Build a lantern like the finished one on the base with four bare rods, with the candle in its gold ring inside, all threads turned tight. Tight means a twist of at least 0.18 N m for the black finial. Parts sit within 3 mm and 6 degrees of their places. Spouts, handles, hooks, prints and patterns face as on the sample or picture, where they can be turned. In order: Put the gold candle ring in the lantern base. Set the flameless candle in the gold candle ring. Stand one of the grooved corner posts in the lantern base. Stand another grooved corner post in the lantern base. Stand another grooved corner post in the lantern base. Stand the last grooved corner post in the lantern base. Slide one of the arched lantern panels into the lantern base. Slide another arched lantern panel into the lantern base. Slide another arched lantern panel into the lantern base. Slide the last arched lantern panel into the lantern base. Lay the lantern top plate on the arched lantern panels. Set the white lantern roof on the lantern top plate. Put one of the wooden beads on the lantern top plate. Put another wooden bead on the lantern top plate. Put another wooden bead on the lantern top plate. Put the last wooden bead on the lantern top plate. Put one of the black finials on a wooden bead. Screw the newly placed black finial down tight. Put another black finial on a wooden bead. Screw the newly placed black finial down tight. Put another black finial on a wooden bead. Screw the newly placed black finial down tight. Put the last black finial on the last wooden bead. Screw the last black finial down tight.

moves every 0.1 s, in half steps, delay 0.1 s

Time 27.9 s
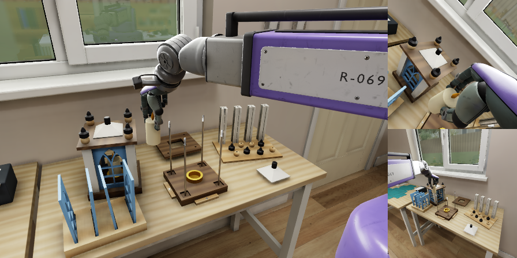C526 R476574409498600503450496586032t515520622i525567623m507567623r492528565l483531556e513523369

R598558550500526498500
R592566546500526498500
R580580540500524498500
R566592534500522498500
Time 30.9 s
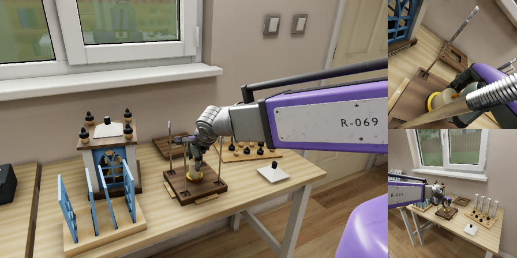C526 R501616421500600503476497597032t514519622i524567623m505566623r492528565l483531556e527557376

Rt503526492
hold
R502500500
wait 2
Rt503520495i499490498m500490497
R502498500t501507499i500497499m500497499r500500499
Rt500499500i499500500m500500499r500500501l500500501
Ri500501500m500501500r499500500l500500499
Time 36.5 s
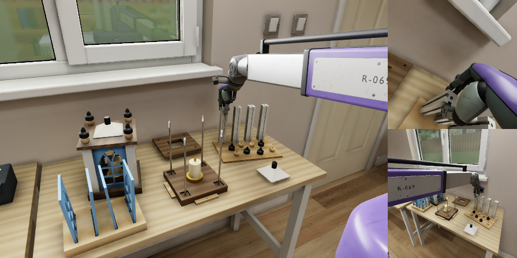C526 R531595488500600500481500598022t515527622i524563623m506563623r492531577l482532569e548540437

Rt501519494i498490498m499490496r500499496l502499496
Rt501519494i498489497m500489495r500499496l502500496
Ri499489497r500499496l502500496
Rr500499496l501499496
Rr500499496l500499496
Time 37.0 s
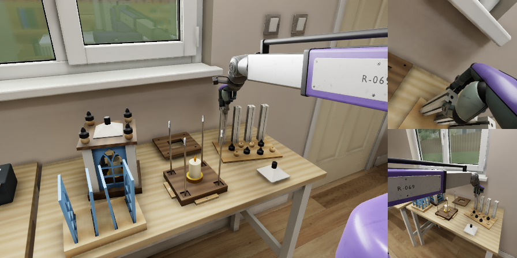C526 R531595488500600500481500598020t515528622i523562623m507563623r492529572l484531563e548540437

Rm499490496r500499496l501499501
Rl501499502
hold
Rl501500502
Rl501500503
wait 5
R502482498
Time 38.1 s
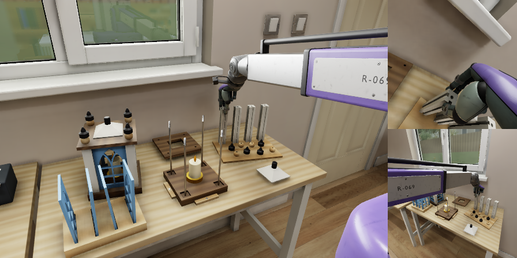C526 R531595488500600500481500598020t515528622i524562623m507563623r492528570l484529562e548540438

R500464496
R498442494500498500500
R494426488500492500500
R480416472500484500500
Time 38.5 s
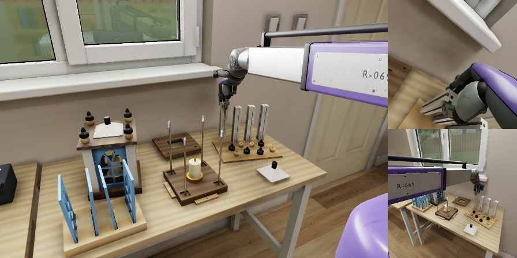C526 R530587487500600500480500598020t515528622i524562623m507563623r492528570l484529562e548535437

R462414452498474500500
R450418436498466500500
R446422432498462500500
R442428430498460500500
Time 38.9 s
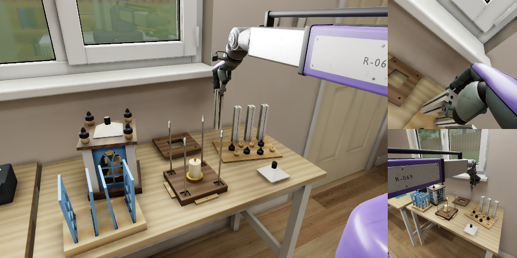C526 R521569476501600500459501591020t515528622i524562623m507563623r492528570l484529562e545518429

R440434428498458500500
R438436424498454502500
R438436424498454502500
R438440424498454500500
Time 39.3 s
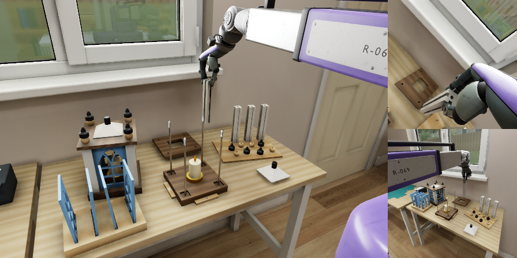C526 R509556462501600499434501575020t515528622i524562623m507563623r492528570l484529562e540507421

R436442422498454500500
R434444422498454500500
R436446422498456500500
R434448420498458500500
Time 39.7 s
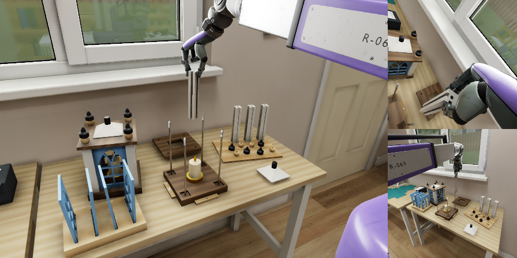C526 R497547449502600499417502555020t515528622i524562623m507563623r492528570l484529562e535500415

R434452418498460500500
R436458422498466500500
R444470430498474500500
R458492450498482500500
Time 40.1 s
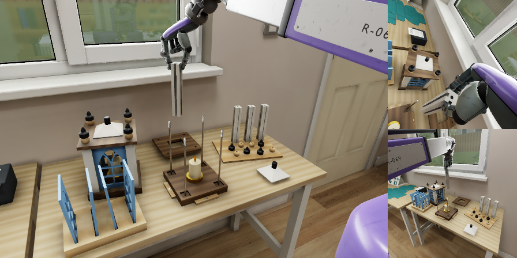C526 R483538431503600500405503531020t515528622i524562623m507563623r492528570l484529562e523491406

R478512472498490502500
R494514490
hold
R502498498
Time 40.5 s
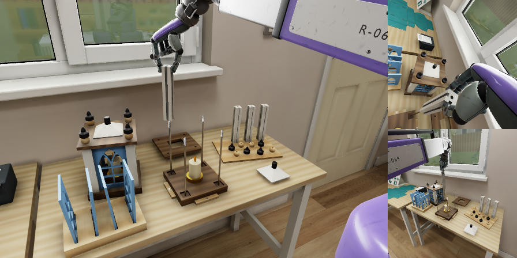C526 R480540428502600499404503526020t515528622i524562623m507563623r492528570l484529562e521493404

hold
hold
hold
R504498500
hold
hold
R504496500
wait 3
R504504498
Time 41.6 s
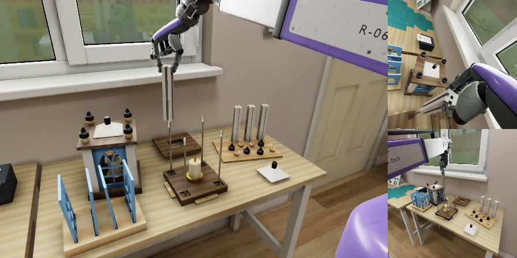C526 R480540428502600499404503527020t515528622i524562623m507563623r492528570l484529562e521493404

R504510498
R504514498
R504512500
R504508500
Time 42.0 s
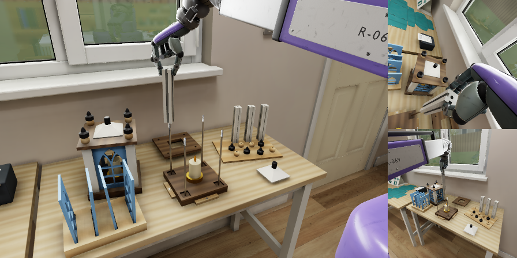C526 R480542428502600499404502527020t515528622i524562623m507563623r492528570l484529562e521495404

hold
hold
hold
R502512498500500498500
R500530500
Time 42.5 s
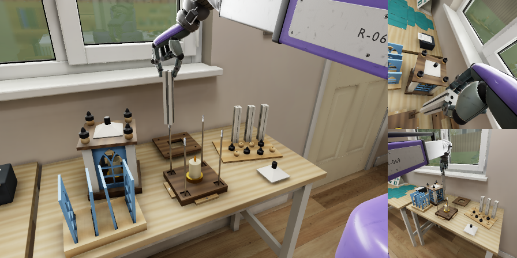C526 R480544428503600499404503527020t515528622i524562623m507563623r492528570l484529562e521496404

R500554500498488500500
R502570500498474500500
R504586498500458500500
R504594498500448500500
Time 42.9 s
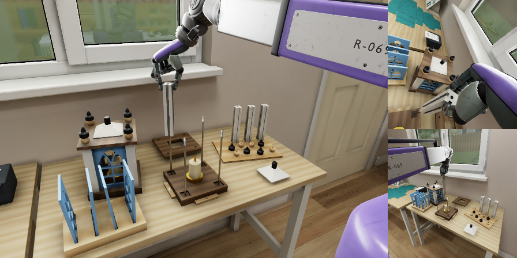C526 R480557428504600499401504511020t515528622i524562623m507563623r492528570l484529562e520507408

R502600498500442500500
R502600498500440500500
R502596496500444500500
R504588496500452500500
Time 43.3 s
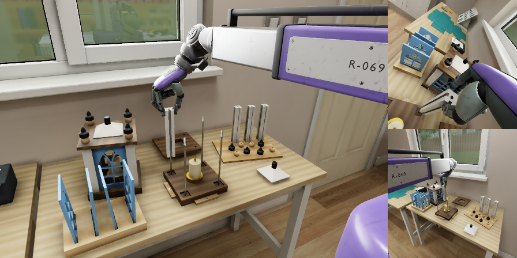C526 R480575428504600500403504476020t515528622i524562623m507563623r492528570l484529562e518520416

R502570498500470500500
R502552500
R502534500
R504522498500500500500
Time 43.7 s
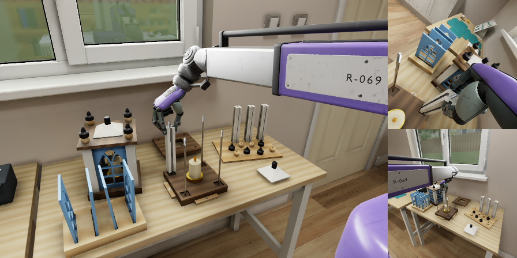C526 R480590427504600501409504459020t515528622i524562623m507563623r492528570l484529562e515535421

R504516498
R502512500
R502506500
hold
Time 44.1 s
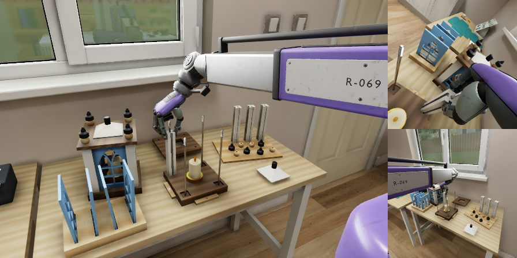C526 R480593428504600500409504459020t515528622i524562623m507563623r492528570l484529562e515538421

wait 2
Rt501515496i499493498m499492497r500500498l500500501
Rt500505499i500497499m500497499r500500499
Rt500499500i500501500m500501500r499500500l501500500
R502496498r499500500l501500500
Ri500501500m500501500r500500499
R502494500t500499500i500501500m500501500r500500499
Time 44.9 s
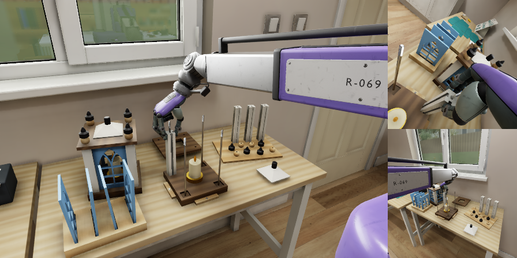C526 R480592427504600501409504459024t514525622i524564623m506565623r492528570l483529562e515537421

R502482500t500497500i500503500m500503500
R502466500t500494499i500507500m500508499r500501502l500501502
R504444498t501493500i500510500m500510500r500501503l500501504
R504430504500502502500t501497500r499501503
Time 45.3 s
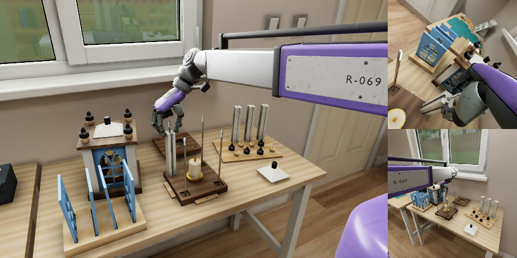C526 R480587427504600501409504459037t515520622i524571623m506572622r492529572l483530564e515532421

R510430526500512502500r499501503l499502505
R520442554500526500500r499501503l499502505
R540468576500542500500r500501503
R560494586500552502500r500501502
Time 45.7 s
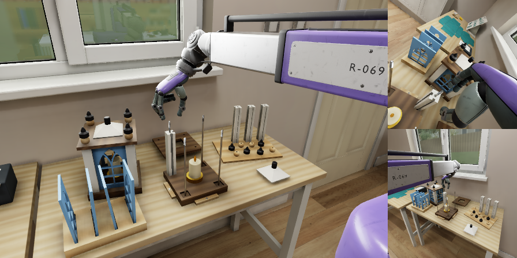C526 R483576436504600500403504474041t515519622i524575623m506575623r491530577l482531569e520523426

R572508586500558502500l500501502
R576510580502560502500
R578510572502562502500
R578510566502562500500
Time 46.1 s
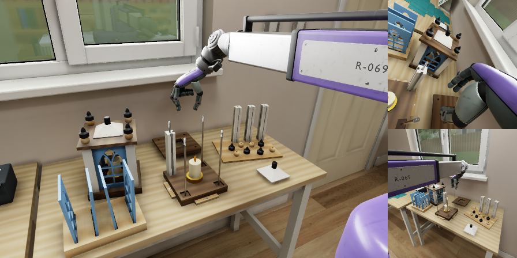C526 R498578453502600499401502514041t515519622i524575623m506575623r491531578l481532570e535525430

R576510562502564500500
R576512562502564500500
R576512560502564500500
R578510560504562500500
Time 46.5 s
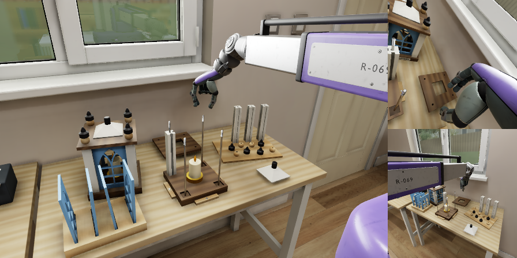C526 R510580464501600498413502550041t515519622i524575623m506575623r491531578l481532570e544527431

R580510560504564500500
R584512560504564500500
R586514562502562500500
R590516564502560498500
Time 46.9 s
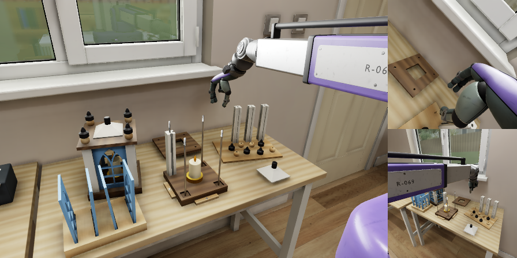C526 R528583478500600499447501585041t515519622i524575623m506575623r491531578l481532570e554530433

R586518562502554498500
R580520558502548498500
R560520542502534498500
R542520528502522498500
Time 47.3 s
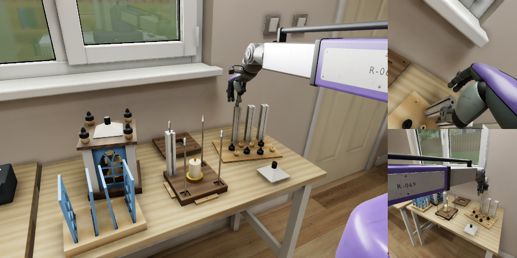C526 R543587489500600499476501597041t515519622i524575623m506575623r491531578l481532570e560533439

R522512512502512500500
hold
hold
hold
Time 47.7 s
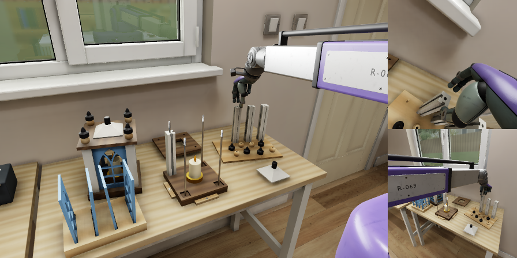C526 R546588491500600500481500598041t515519622i524575623m506575623r491531578l481532570e561535440

hold
hold
R500500498
hold
R500498498
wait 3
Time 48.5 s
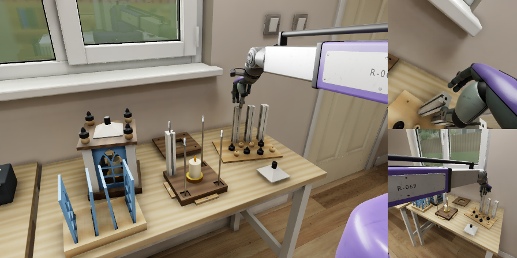C526 R546588491500600500481500598041t515519622i524575623m506575623r491531578l481532570e561535440

R500514498t500504500i500498500m500496500
R500530498t500505500i500496500m500495500
R500532498t500505500m500495500
R502522498t500504500i500497500m500495500
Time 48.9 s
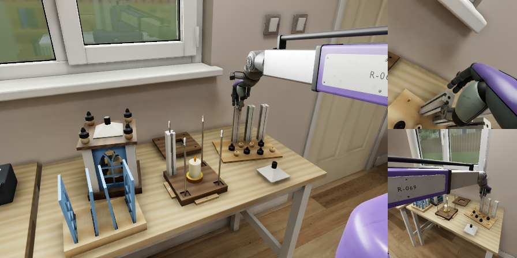C526 R545593491500600500481500598033t515524622i524572623m506571623r491531578l481532570e560539440

R502510498t500504500i500497500m500495500
Rt500504500i500497500m500495500
Rt500504500i500497500m500495500
Rt500504500i500497500m500495500
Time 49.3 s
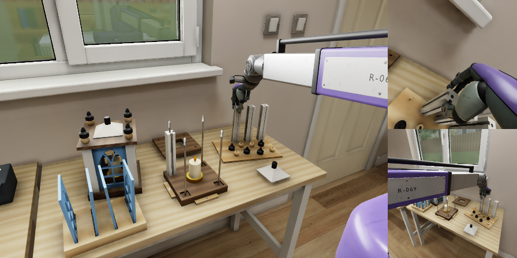C526 R545595491500600500481500598024t516528622i524568623m506566623r491531578l481532570e560540440

Rt499499500i500497500m500500499
Ri500497500m500501499
Ri500496500
Rt500506499i499500500m500498500
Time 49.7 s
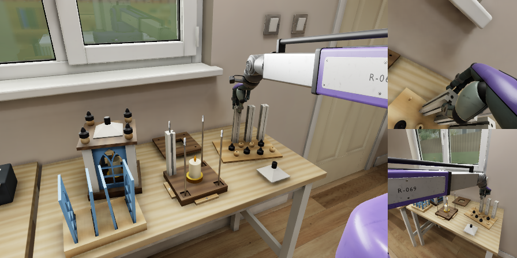C526 R545595491500600500481500598025t515526622i524565623m507566623r491531578l481532570e560540440

Rt501514496i499497499m500494498r500499497l501500498
Rt502520493i499493498m499491497r500499496l502499496
Rt502520493i499490498m499489496r500499496
Rr500499496l502500496
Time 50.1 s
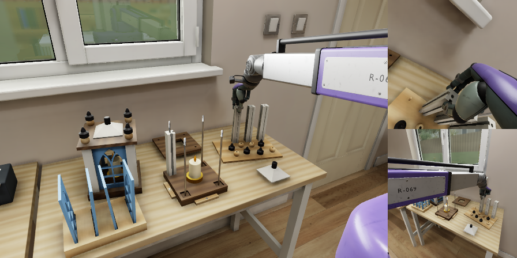C526 R545595491500600500481500598020t515530622i524566623m506565623r492530575l482531567e560540440

Rr500499496l502500496
Rr500499496l501500496
Rr500499496l501499496
Rr500499496l500499496
